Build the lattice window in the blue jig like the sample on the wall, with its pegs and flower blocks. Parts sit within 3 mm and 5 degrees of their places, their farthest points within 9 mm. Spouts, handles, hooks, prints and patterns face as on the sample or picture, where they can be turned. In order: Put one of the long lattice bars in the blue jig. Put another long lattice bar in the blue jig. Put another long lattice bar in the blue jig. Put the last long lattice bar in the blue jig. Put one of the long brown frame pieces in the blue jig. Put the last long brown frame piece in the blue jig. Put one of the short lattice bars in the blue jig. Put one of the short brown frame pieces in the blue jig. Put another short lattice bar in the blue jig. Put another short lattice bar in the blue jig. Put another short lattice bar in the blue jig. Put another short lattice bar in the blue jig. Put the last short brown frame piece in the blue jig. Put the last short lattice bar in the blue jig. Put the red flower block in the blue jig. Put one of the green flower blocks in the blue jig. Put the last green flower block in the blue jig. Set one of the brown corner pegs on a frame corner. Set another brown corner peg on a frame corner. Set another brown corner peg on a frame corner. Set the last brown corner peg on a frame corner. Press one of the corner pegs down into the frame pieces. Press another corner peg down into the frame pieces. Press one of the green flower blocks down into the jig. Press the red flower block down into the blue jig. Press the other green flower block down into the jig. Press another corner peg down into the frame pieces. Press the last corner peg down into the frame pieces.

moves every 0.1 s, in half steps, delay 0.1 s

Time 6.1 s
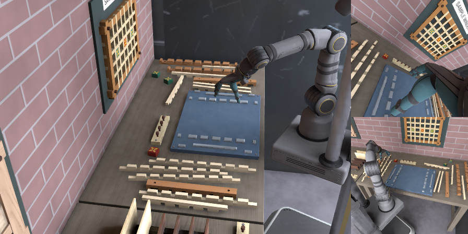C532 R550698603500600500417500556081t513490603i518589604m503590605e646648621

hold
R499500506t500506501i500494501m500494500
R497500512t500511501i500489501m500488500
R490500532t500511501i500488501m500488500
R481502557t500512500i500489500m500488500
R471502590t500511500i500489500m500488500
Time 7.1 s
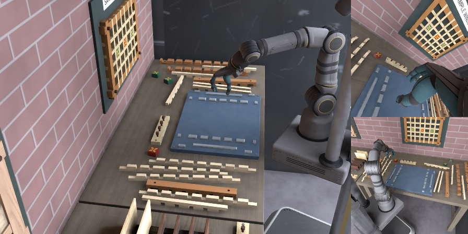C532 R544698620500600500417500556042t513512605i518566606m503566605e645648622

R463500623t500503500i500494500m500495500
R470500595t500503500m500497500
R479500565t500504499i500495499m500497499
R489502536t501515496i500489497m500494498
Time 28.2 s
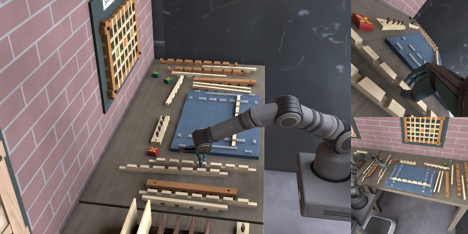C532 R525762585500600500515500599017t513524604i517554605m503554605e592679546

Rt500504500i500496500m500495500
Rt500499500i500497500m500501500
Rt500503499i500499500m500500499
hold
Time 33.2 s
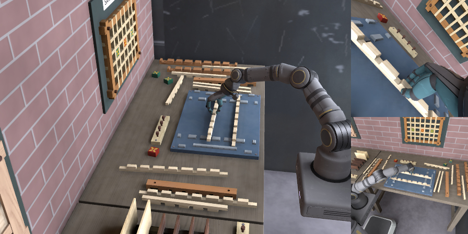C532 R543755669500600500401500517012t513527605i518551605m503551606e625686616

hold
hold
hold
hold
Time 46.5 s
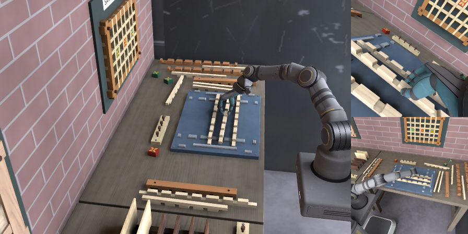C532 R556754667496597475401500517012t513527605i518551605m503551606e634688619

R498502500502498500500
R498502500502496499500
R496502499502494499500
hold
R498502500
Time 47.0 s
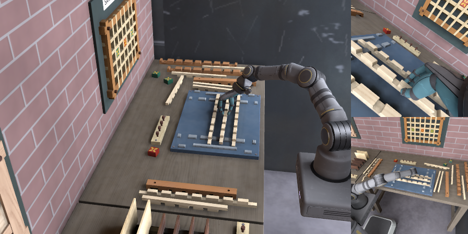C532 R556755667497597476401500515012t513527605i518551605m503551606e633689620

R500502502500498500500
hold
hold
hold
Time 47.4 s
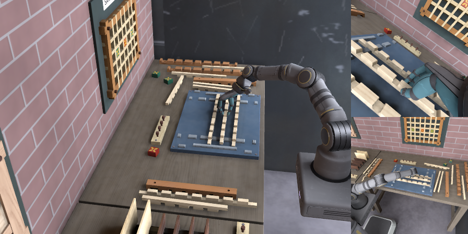C532 R556755667497597476401500514012t513527605i518551605m503551606e633689620

hold
R500502500
R500506500502500500500
R500508500
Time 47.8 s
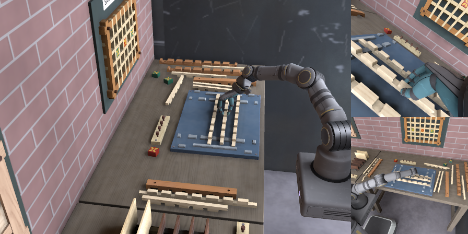C532 R556755667497597476401500514012t513527605i518551605m503551606e633689620

R500508500
R500510500
R500512500
R500512500
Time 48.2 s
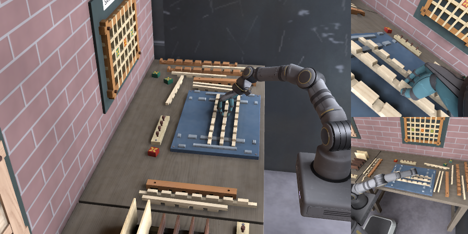C532 R556756667497597477401500514012t513527605i518551605m503551606e633690620

R500510500
hold
hold
hold
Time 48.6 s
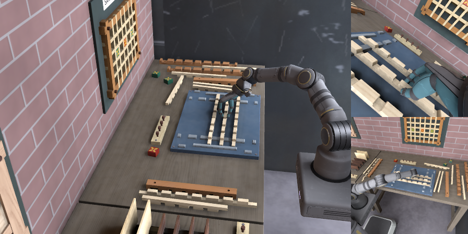C532 R556758667497597477401500514012t513527605i518551605m503551606e633690620

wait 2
R500502500t500502500i500499500m500499500
Rt501500500i500499500m500499500
Rt500499500i500501500m500501500
Rt500498500i500502500m500502500
Rt500498500i500503500m500503500
Rt500497500i500503500m500504500
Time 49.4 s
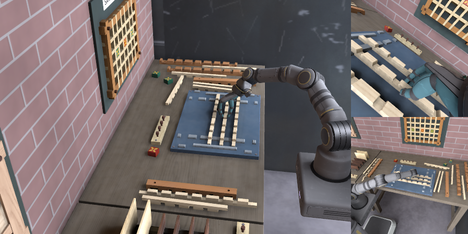C532 R556758667497597477401500514015t513525605i518552606m503552606e633690620

Ri500503500m500504500
Rt500498499m500503499
Rm500501499
hold
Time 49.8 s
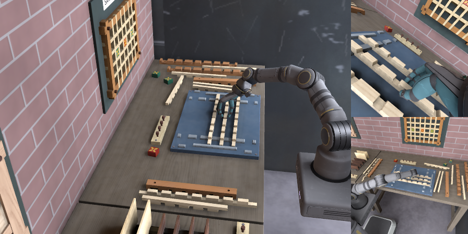C532 R556758667497597477401500514021t513522604i518556606m503556605e633690620

Rt499500500
hold
R500496500
R500486500
R499468498
R497448495500498500500
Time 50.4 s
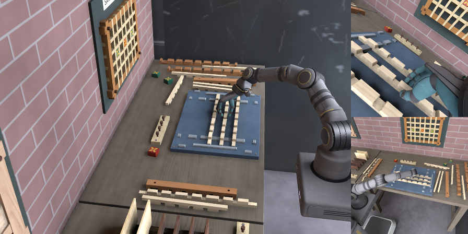C532 R556756667497597477401500514021t512522605i518556606m503556605e633689620

R495442480502494500500t500501500i500499500m500499500
R488452458504486499500
R479470429506476500500
R468486397511464499500t500501500
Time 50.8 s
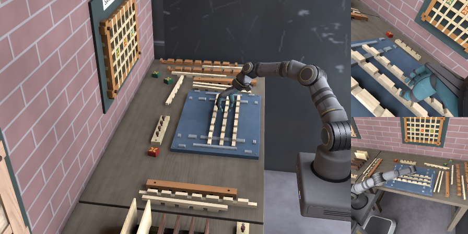C532 R555748662498598478400500508019t513523605i518555606m503555605e634683617

R462494375513458499500
R459498362515452500500
R458500357514452501500e500462475
R458500355514450503500
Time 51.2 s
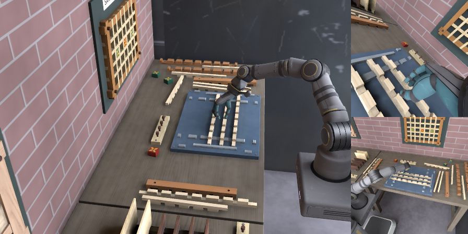C532 R550747644502599485401500487019t513524605i518555606m503555605e634678614

R458500355514450503500
R458500355515450506500
R458500355515450506500
R460502356513450507500
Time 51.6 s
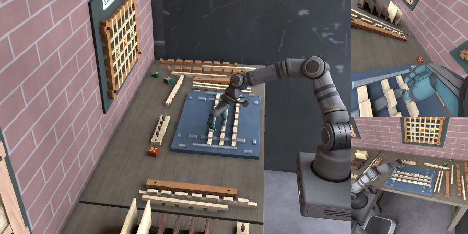C532 R543747622503600494408500461019t513524605i518555606m503555605e632673610

R461502354513450507500
R458502355512450509500
R460500356512452509500
R460500356512452511500
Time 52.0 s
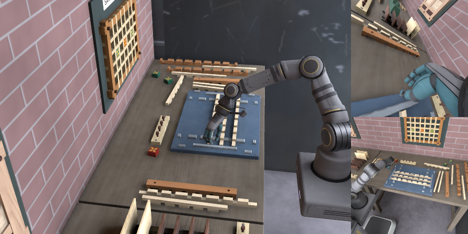C532 R536748596498600502424500435019t513524605i518555606m503555605e626670605

R460500356510452511500
R460500356509450513500
R460500356507450512500
R460500356507450512500
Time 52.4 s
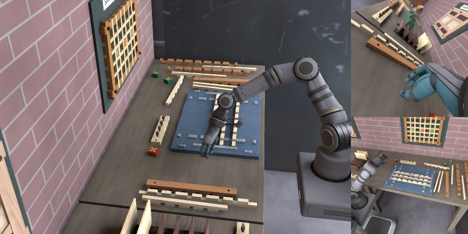C532 R531747577492599506441500419019t513524605i518555606m503555605e621670602

R460506356507452514500
R462514358507452514500
R464528365505454514500
R467544378505456514500
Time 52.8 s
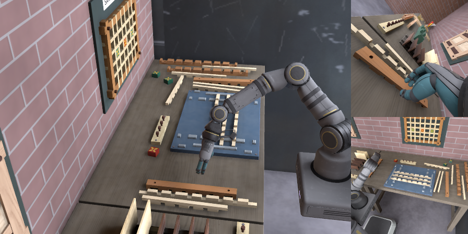C532 R525748554483598507465500406019t513524605i518555606m503555605e610673598

R473548402503466511500
R482542432502476509500
R489530460
hold
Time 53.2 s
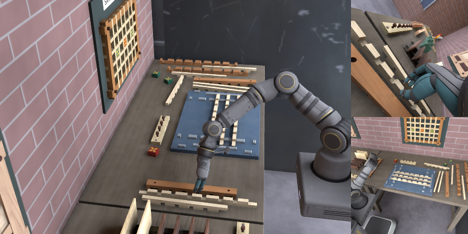C532 R520755539476597505482500402019t513524605i518555606m503555605e600679593

hold
hold
hold
hold
R498512501
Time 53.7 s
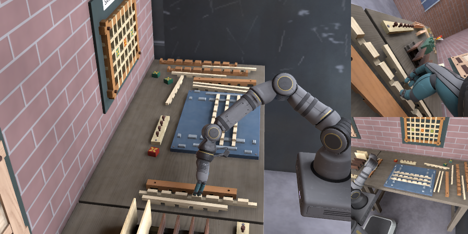C532 R520756537476597504484500401019t513524605i518555606m503555605e599681592

R498522501
R496532501
R498536501t500503500i500496500m500498500
R498530501t500505500i500494500m500495500
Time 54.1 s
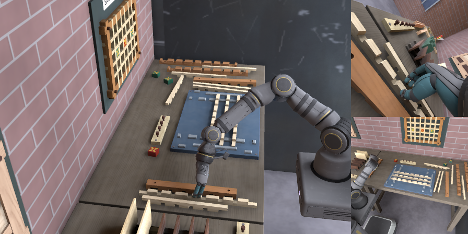C532 R519760537476597504484500401018t513524605i518554606m503555605e597683592

R500522500t500505500i500494500
R500512500t500505500i500494500m500495500
Rt500501499i500498499m500499500
Rt500504499i500497499
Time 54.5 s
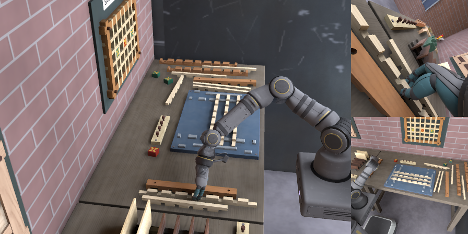C532 R519763537476597504484500401012t512526605i518550606m503551605e597684592

hold
Rt501504499
hold
R500500500
R500492500
R500478500
R500452500
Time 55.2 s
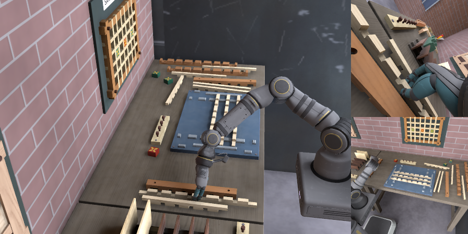C532 R519763537476597504484500401012t513526605i518550606m503551605e597684592

R500430500
R500418500
R500422502
R500444502
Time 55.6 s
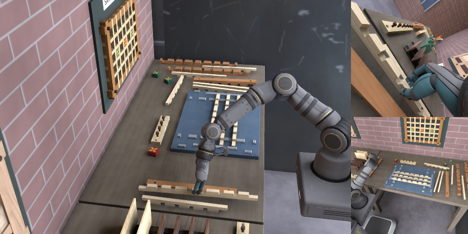C532 R519754537476597504484500401012t513526605i518550606m503551605e599680591

R502468500
hold
hold
hold
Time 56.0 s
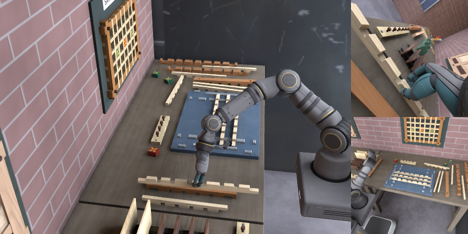C532 R519746537476597504484500401012t513526605i518550606m503551605e601677591

R500500502
hold
hold
hold
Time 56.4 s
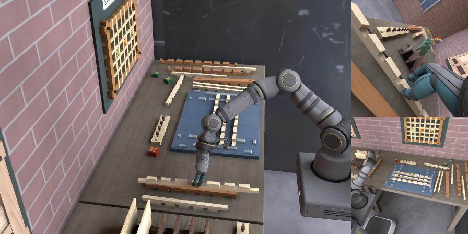C532 R519746537476597504484500401012t513526605i518550606m503551605e601677591

B500499500
B500491500
B501477499
B501462498
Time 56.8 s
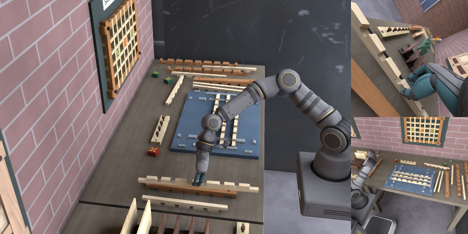C532 R520746541476597505484501401012t513526605i518550606m503551605e601677595

B501451497
B501446498
B502447498
B502455498
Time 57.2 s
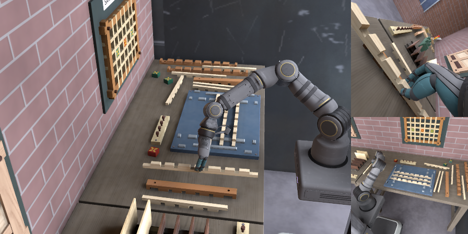C532 R523746565476597504483500401012t513526605i518550606m503551605e605677617

B501467498
R501500496500498500500 B500483499
B500493500
B501492500
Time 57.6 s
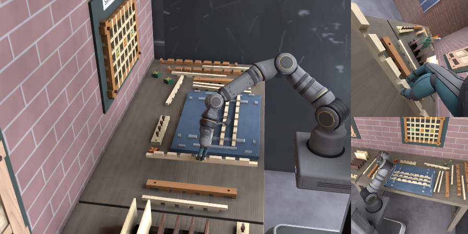C532 R524746574476597504483500401012t513526605i518550606m503551605e606677627

B502483500
B504473500
B505465500
B505457499
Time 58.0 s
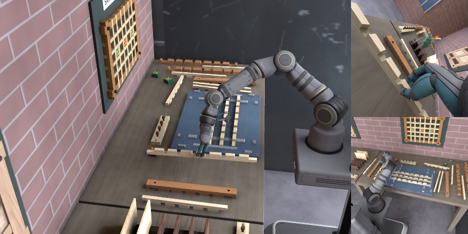C532 R524746584476597504483500401012t513526605i518550606m503551605e606677637

B506450499
B507445500
B507440500
B508436499
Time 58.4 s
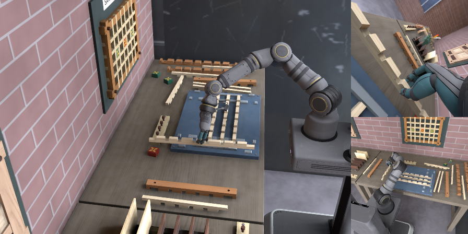C532 R526746608476597504483500401012t513526605i518550606m503551605e608677661

B508432499
B509430500
B509429500
B509429499
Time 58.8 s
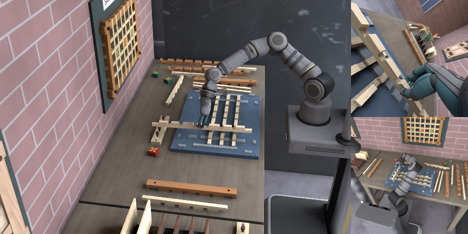C532 R527746638476597504483500401012t513526605i518550606m503551605e609677691

B508431499
B508433500
B508437500
B507441499
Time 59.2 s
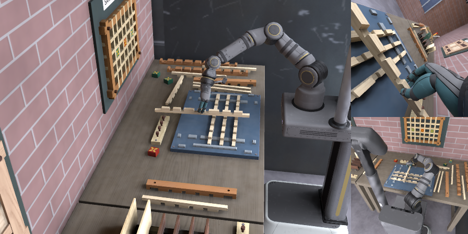C532 R528746664476597504483500401012t513526605i518550606m503551605e610677713

B506446499
B506452500
B506460500
B504468500
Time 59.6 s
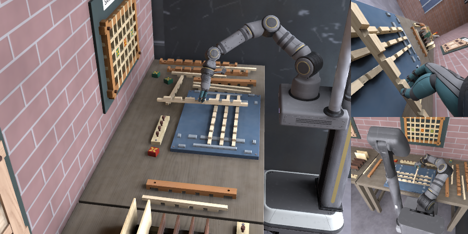C532 R530746689476597504483500401012t513526605i518550606m503551605e612677741

B503475500
B502483500
R498502500
hold
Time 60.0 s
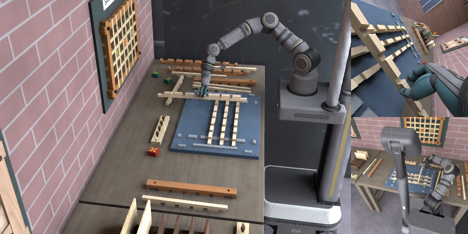C532 R530746697476597504483500402012t513526605i518550606m503551605e612677748

hold
hold
hold
hold
R500498500
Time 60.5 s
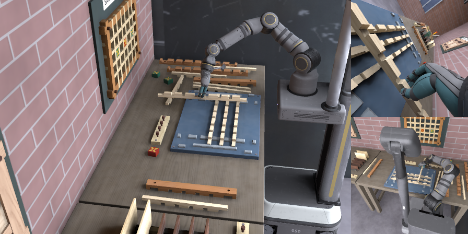C532 R530746696476597504483500401012t513526605i518550606m503551605e612677748

R500498498500502500500
R501496496500508500500
R500498492500516500500
R500498485500526500500
R499498479500534500500
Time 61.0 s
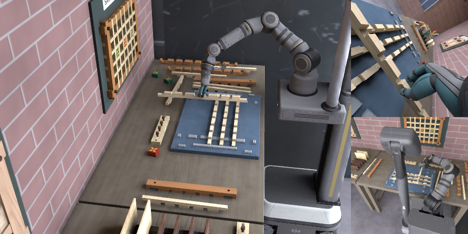C532 R530746695476597506478500403012t513526605i518550606m503551605e613675747

R500500475500542500500
R501500473500548500500
R502500469500550500500
R500500469500552500500
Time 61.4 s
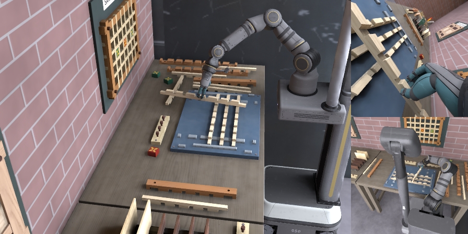C532 R530746692478597510460500409012t513526605i518550606m503551605e614670742

R500500469500554500500
R500500469500554502500
R498498468500554502500
R498496468500554502500
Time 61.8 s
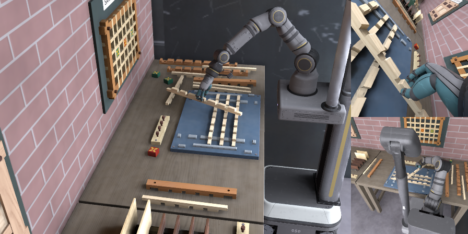C532 R530747687483597517433501426012t513526605i518550606m503551605e617661724

R498494468500554502500
R498494468500554502500
R498494468500554502500
R497496470500554502500
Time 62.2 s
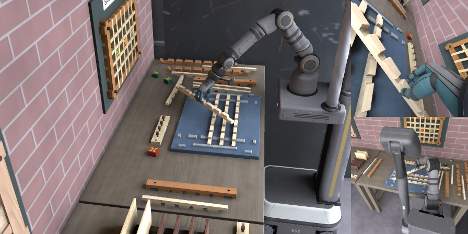C532 R530747683487597521416501446012t513526605i518550606m503551605e620659711

R497496470502554500500
R497496470502554500500
R498496468501554502500
R498498468501554502500
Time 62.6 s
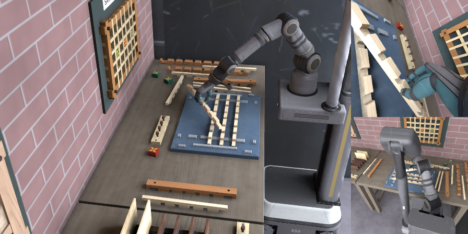C532 R530746677495597524403501476012t513526605i518550606m503551605e623662693

R499498471500552502500
R499500473500548502500
R500506477500542500500
R499514481500534500500
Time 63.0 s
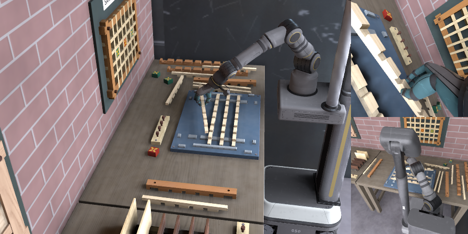C532 R530746673501597524400500503012t513526605i518550606m503551605e623667684

R499530487500524500500
R500544492
R500546498
R500536500
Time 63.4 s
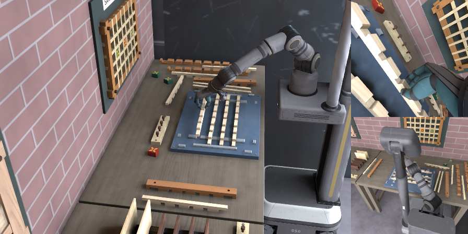C532 R530751670504597524401500516012t513526605i518550606m503551605e621671680

R500522500
hold
hold
R500500502500502500500
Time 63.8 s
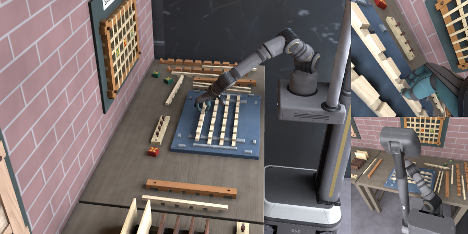C532 R530754670504597524401500516012t513526605i518550606m503551605e621673679

hold
hold
hold
R502502500502500500500
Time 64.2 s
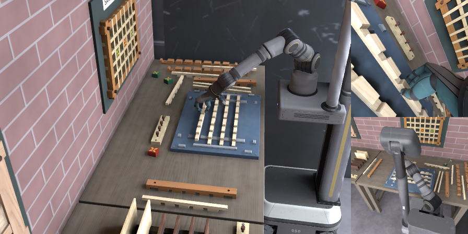C532 R530754670504597524402500517012t513526605i518550606m503551605e621673679

R502504500504500501500
R501506502504500499500
R500506502504500499500
R500506502
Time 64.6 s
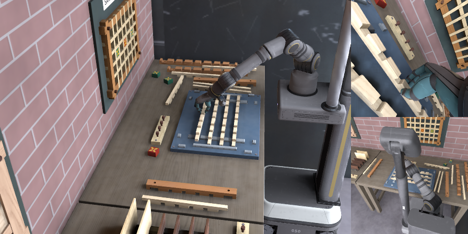C532 R530755671504597526402500517012t513526605i518550606m503551605e621673679

R500506502
R500508502
R500510502
R500512500
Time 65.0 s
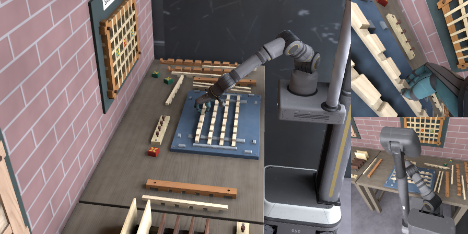C532 R530756671505596527402500517012t513526605i518550606m503551605e621674678

R500512500
R500512500
hold
hold
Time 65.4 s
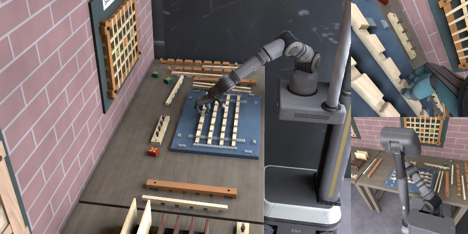C532 R530758671505596527402500517012t513526605i518550606m503551605e620675678

hold
hold
R501502502t500502499
Rt500501500i500499500
Rt500499500i500501500m500501500
